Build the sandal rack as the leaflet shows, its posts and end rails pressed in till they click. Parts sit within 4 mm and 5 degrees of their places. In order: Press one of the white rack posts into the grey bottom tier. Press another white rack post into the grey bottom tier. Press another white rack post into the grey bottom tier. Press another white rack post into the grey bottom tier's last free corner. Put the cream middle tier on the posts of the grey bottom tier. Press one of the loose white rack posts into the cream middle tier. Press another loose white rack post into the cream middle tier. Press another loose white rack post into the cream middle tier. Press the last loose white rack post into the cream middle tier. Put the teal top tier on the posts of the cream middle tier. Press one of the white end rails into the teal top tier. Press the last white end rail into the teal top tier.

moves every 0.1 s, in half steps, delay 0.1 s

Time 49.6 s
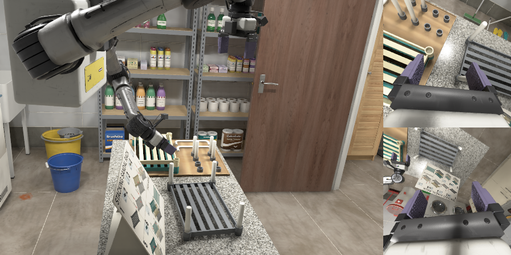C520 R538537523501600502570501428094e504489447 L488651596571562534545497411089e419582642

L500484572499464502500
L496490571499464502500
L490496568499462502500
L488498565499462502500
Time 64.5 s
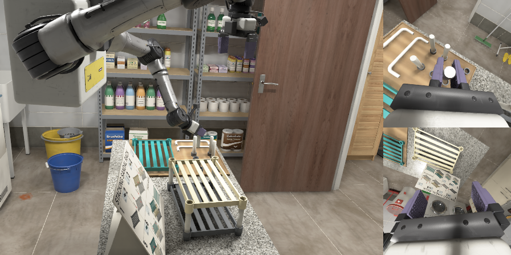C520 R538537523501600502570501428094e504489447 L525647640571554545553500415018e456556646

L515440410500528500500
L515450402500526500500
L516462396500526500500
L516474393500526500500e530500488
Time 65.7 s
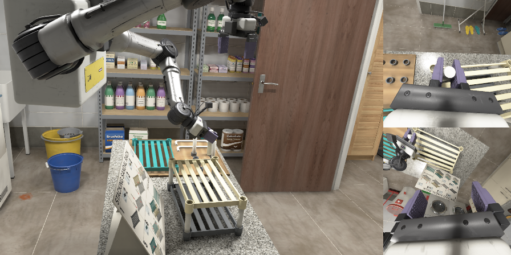C520 R538537523501600502570501428094e504489448 L535630574584554499499500400018e473555636

L513502390500524500500e557514445
L513500390500526500500e556508443
L515500391500526500500e553508441
L512500391499526502500e548512438
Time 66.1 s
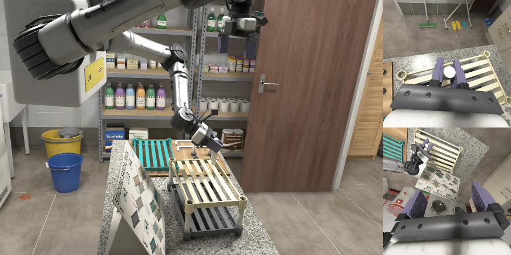C520 R538537523501600502570501428094e504489448 L538630550583554484481500402018e485558625

L511498393499524502500e546508437
L511496402500520500500e542504439
L510496423498516499500
L505498447500512500500
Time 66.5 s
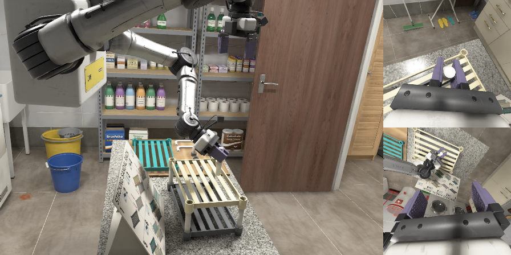C520 R538537523501600502570501428094e504489448 L541630528579554471465500406018e496560611

L502498473
L501498491500502500500
L500500500
hold
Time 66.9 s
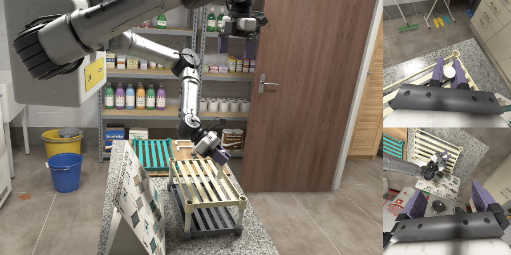C520 R538537523501600502570501428094e504489448 L541630523578554467461500408018e498560607

L504500498
L517500482
L535500463
L555502442
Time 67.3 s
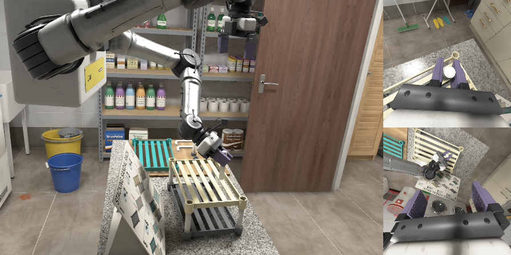C520 R538537523501600502570501428094e504489447 L544630521578554467461500408018e499560605

L566502430
L566502430
L556508440
L536520461
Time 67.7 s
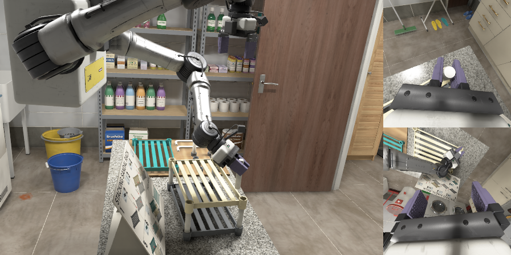C520 R538537523501600502570501428094e504489448 L557631507578554467461500408018e505561591

L518532481
L505534496
L500528500e497514489
L499524502
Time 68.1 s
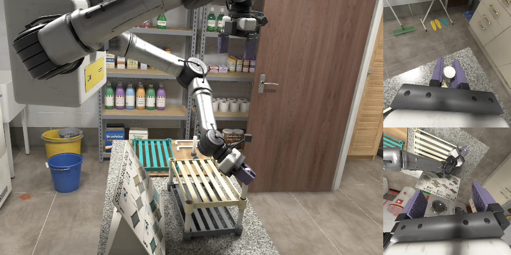C520 R538537523501600502570501428094e504489448 L561637503578554467461500408018e506566583

L500524500
L498524499
L500520500
L500514500
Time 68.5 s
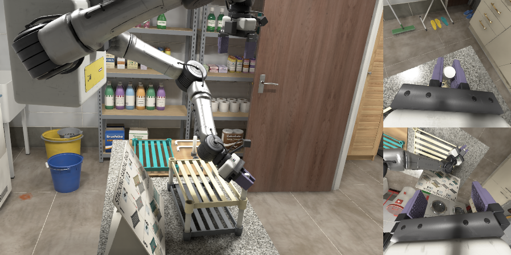C520 R538537523501600502570501428094e504489448 L561641503578554467461500408018e505568582

L500514500
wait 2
L500508500
L500502500500500500516
L500500500
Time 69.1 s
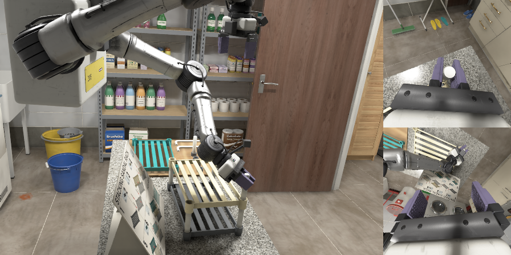C520 R538537523501600502570501428094e504489447 L561641503578554467461500408018e505568582

hold
hold
hold
hold
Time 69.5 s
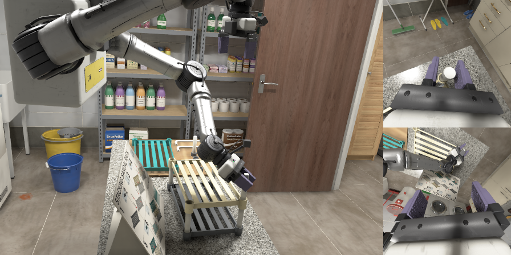C520 R538537523501600502570501428094e504489447 L561641503578554467461500408034e505569582

L497498501
L482486508
L461474519
L447464539500498500500
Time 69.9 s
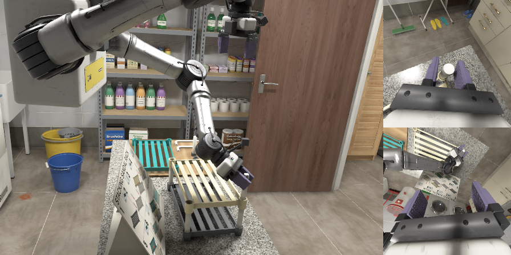C520 R538537523501600502570501428094e504489447 L558639504578554467461500408034e505568583

L445464556500494500500
L460478581500488500500
L480494602500484500500e473488575
L492502613500480500500e469488574
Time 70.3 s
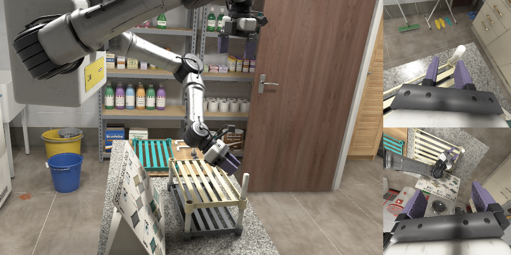C520 R538537523501600502570501428094e504489447 L548633518579554472467500406034e502564597

L492502613500478500500e465488572
L490502612500476500500
L492500613500476500500
L492500613500478500500
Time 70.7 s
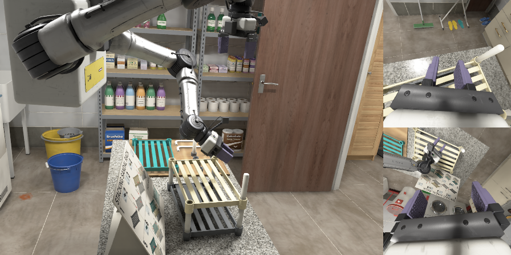C520 R538537523501600502570501428094e504489447 L546633542583554485483500401034e494561612

L492500613500478500500
L490500612500478500500e455482557
L490502612500478500500
L492504613500478500500
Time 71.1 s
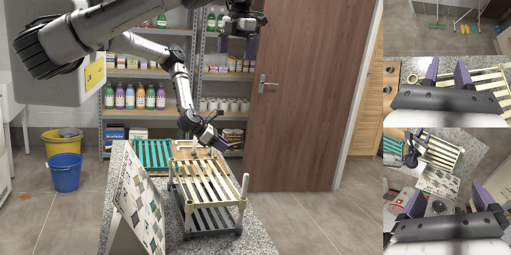C520 R538537523501600502570501428094e504489447 L544633566584554499499499400034e484559626

L490506612502478501500
L490506612502478501500
L490508612500478500500e456484537
L489510611500478500500e458484533
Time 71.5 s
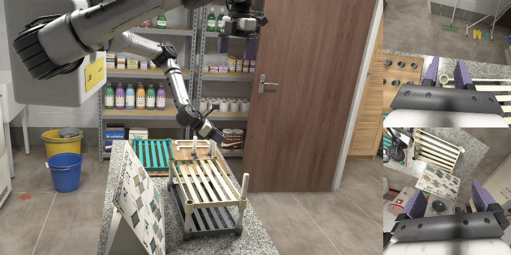C520 R538537523501600502570501428094e504489447 L542635590583555513515500401034e473556636

L490512612500478500500e461488528
L489520611500478500500
L489526607500476500500
L489538602500476500500
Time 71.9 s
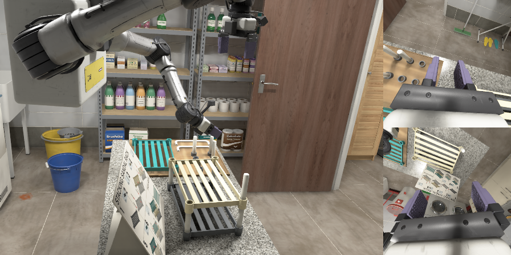C520 R538537523501600502570501428094e504489447 L540638614580554526531500405034e465553642

L488550600500476500500
L490560593500476500500
L490568585502476501500e513534482
L492574574502478501500e522542474
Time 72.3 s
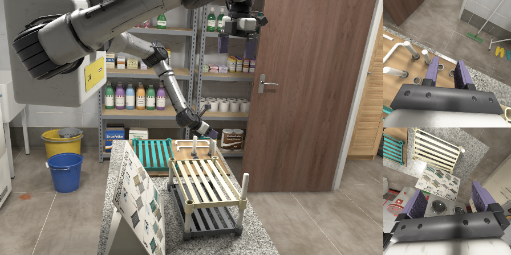C520 R538537523501600502570501428094e504489447 L538649635574555539547499412034e461557643

L493574563500480500500
L492560546500484500500
L495542529500488500500
L499522513
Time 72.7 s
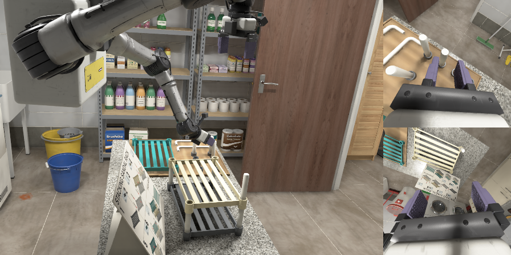C520 R538537523501600502570501428094e504489447 L536663647568554549558500419034e465566637

hold
hold
L512510507500500500494
L525520517
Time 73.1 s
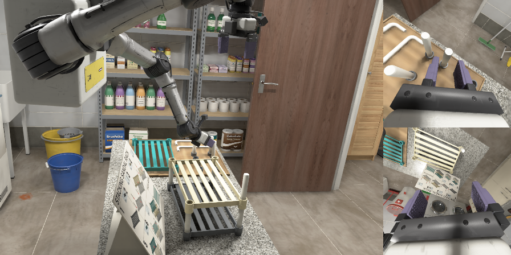C520 R538537523501600502570501428094e504489447 L536665649567555550560500420034e466569636

L534526522
L534526525500500500504
L530524524
L524522518
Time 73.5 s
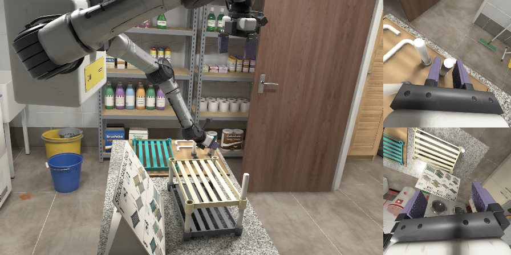C520 R538537523501600502570501428094e504489447 L544671654567555550560500420028e469575630

L513512510
L505504503
hold
L500500500500500500472
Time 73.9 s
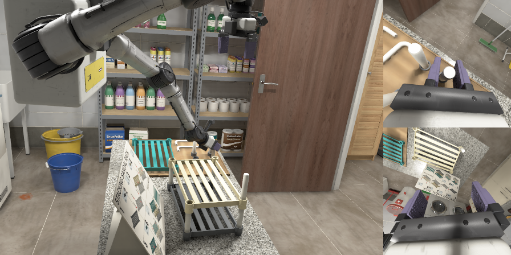C520 R538537523501600502570501428094e504488447 L546673656567555550560500420028e471579626

hold
hold
hold
hold
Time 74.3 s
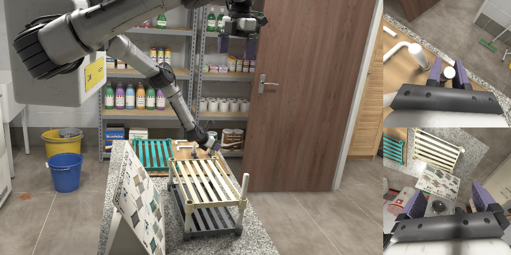C520 R538537523501600502570501428094e504489447 L546673656567555550560500420020e471579626

hold
hold
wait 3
L500474500
L499448495
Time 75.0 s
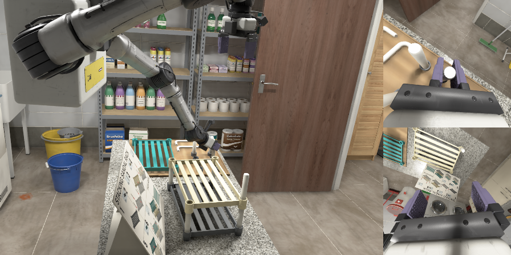C520 R538537523501600502570501428094e504489447 L546673655567555550560500420018e471579626

L490434473500506500500e487432550
L480436442500512500500
L472440421500516500500
L469444410500520500500
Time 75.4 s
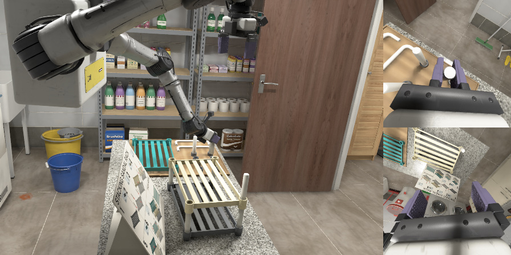C520 R538537523501600502570501428094e504489447 L543659647570555546555500417018e468566636

L466450407500520500500
L467450405500520500500
L467450405500520500500e487474515
L466450407500520500500e490474513
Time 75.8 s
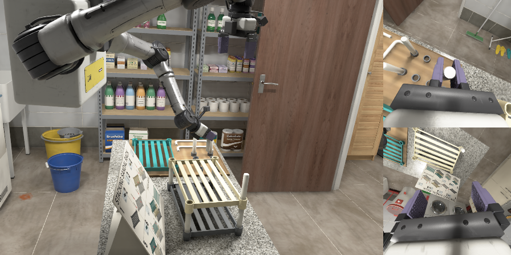C520 R538537523501600502570501428094e504489447 L536648627576555536543500410018e462558642

L467450405500520500500
L466452407500518500500
L466452407500520500500
L470456413500520500500
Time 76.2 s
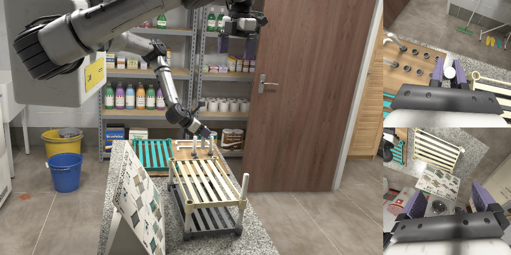C520 R538537523501600502570501428094e504489447 L528637607580555525530500405018e460554644

L477464431500516500500
L484474452500512500500
L492486474e509494496
hold
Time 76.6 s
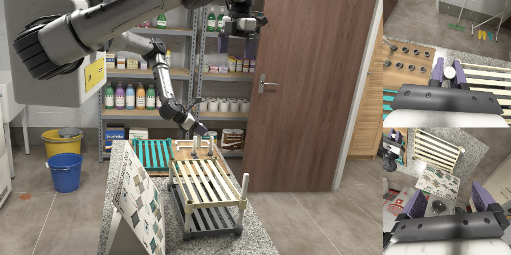C520 R538537523501600502570501428094e504489447 L524630594582555517520500402018e460553645

hold
hold
L517500491
L537502484
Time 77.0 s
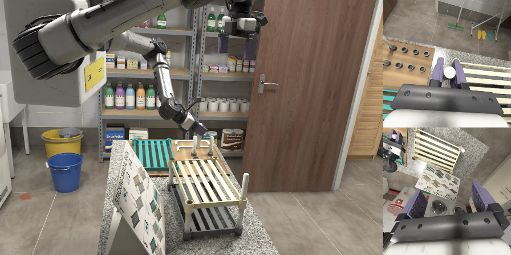C520 R538537523501600502570501428094e504489447 L524630594582555517520500402018e461552644

L558502476
L567502472
L564506473498500499500
L550512478
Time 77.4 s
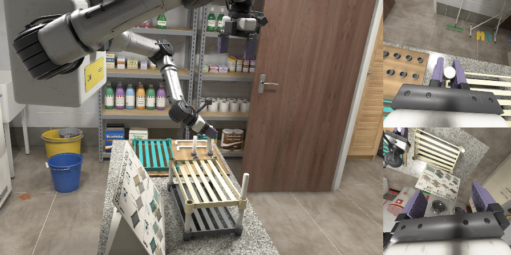C520 R538537523501600502570501428094e504489448 L536630589582555516519500402018e469554640

L529524487
L516530493
L505530499
L500524500
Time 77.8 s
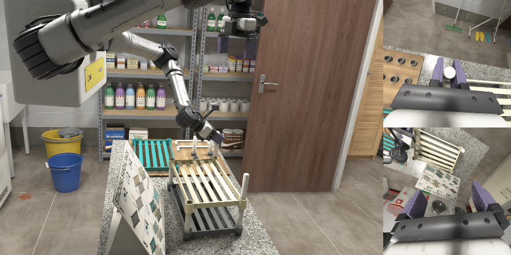C520 R538537523501600502570501428094e504489448 L542635586582555516519500402018e475557635

L498522499
L500522500e509510489
L500524500e509510489
L500522500
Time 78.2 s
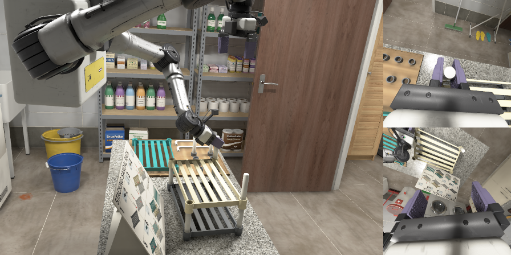C520 R538537523501600502570501428094e504489447 L542640586582555516519500402018e476560633

hold
L498512499500500500500
hold
hold
L500506500
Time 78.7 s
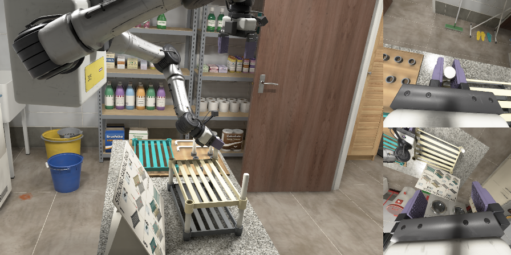C520 R538537523501600502570501428094e504489447 L542641586582554516519500402018e477561632

L500502500500500500516
L500500500
hold
hold
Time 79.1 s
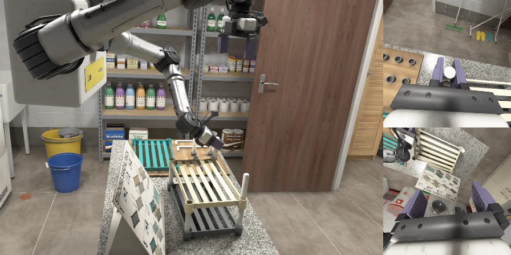C520 R538537523501600502570501428094e504489447 L542641586582554516519500402022e477561632

hold
hold
L496498500
L480488495
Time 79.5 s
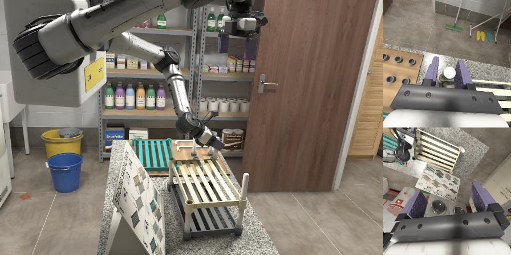C520 R538537523501600502570501428094e504489447 L542641586582554516519500402034e477561632

L462474494
L443460502500498500500
L434454517500496500500
L448460551500490500500
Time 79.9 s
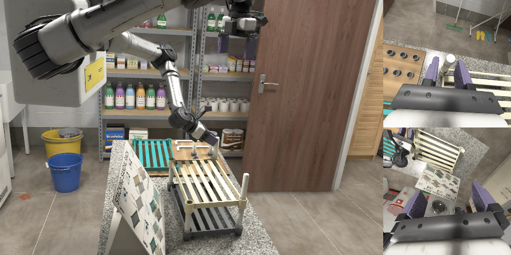C520 R538537523501600502570501428094e504489447 L533635586582555517520500402034e473558636

L467470585500484500500e444462544
L479478604500480500500
L478486605499480502500
L476492606499482502500
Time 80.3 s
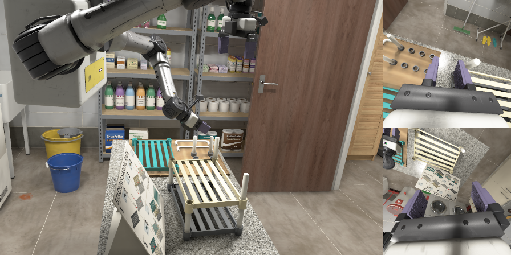C520 R538537523501600502570501428094e504489447 L526629603579555526532500405034e460551645

L477496607500482500500
L477500607500480500500
L477504604500480500500
L477520600500482500500
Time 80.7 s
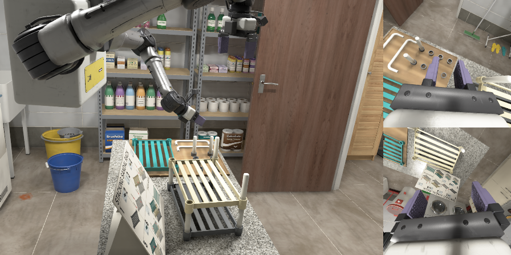C520 R538537523501600502570501428094e504489447 L521628626575555537545499411034e446546651

L479538592500484500500e489498503
L480560579500480500500
L484576567500476500500
L484590555501476503500
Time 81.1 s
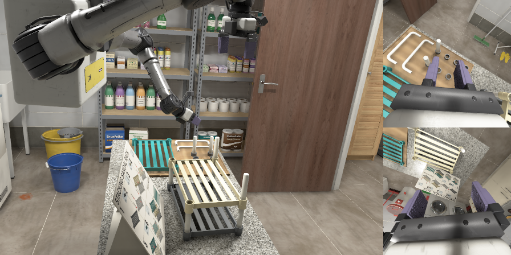C520 R538537523501600502570501428094e504489447 L516638645569555547557499418034e443546652

L487592550501478503500
L488590544500480500500
L488582537500484500500
L491564527500488500500
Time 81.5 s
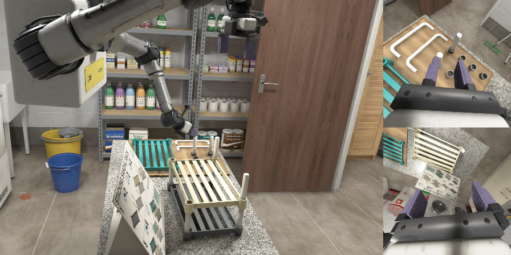C520 R538537523501600502570501428094e504489448 L513657656561556557569499427034e452557647

L494542518500490500500
L498522508
hold
hold
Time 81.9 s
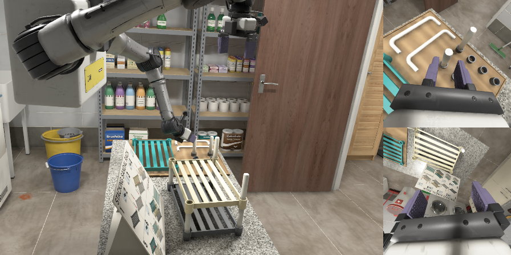C520 R538537523501600502570501428094e504489448 L512665659557556560572500431034e456564643

hold
L510510510499500502494
L522520522
L528526528
L528528528500500500504
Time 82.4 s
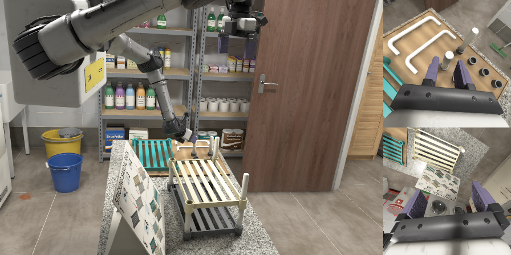C520 R538537523501600502570501428094e504489447 L515667661557556560572500431034e457566642

L524526526
L523520520
L512512511
hold
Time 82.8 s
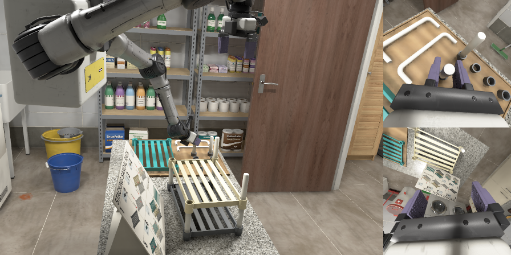C520 R538537523501600502570501428094e504489448 L520673667557556560572500431028e461572637

hold
L499498502500500500472
hold
L500500500
